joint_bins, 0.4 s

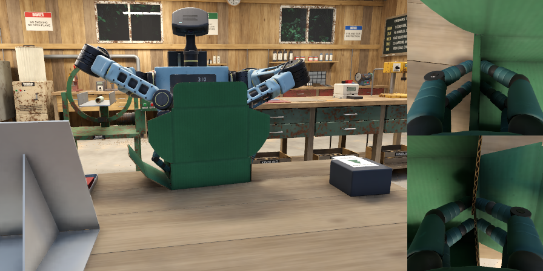R joints 116 34 -127 110 -89 57 -23, 485 -132 36, 23 2 -97, 9 -100 0, 0, tips 18 -9 130, 19 6 123, -19 9 124, -19 -7 125. L joints 102 32 -120 122 -139 77 20, 504 112 42, 69 11 -71, 12 -99 -3, 4, tips 18 12 129, 19 -8 130, -19 -8 129, -19 12 129. Torso joints 604. Base. Camera 1435 -177 334, -97 16 -20, 17 99 -1

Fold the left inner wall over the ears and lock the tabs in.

128 128 128 127 129 128 127 0 128 128 128 128 128 128 128 128 128 128 128 128 125 127 126 126 124 127 130 0 128 129 128 128 129 127 128 128 128 128 128 128 128 128 128 128
